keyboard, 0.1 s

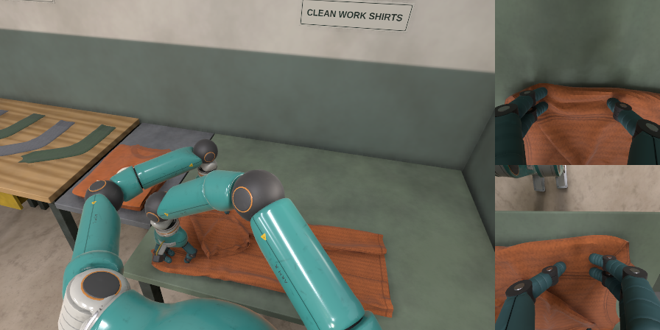R -199 766 575, 3 99 13, -98 0 21, 34, tips 0 -26 146, 12 25 146, -12 25 146. L -120 766 775, 1 100 1, 98 -1 -20, 88, tips 0 53 146, 12 -52 147, -12 -52 147. Base. Camera 787, 0 60 80, 100 0 0

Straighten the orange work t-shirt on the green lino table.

R> z3
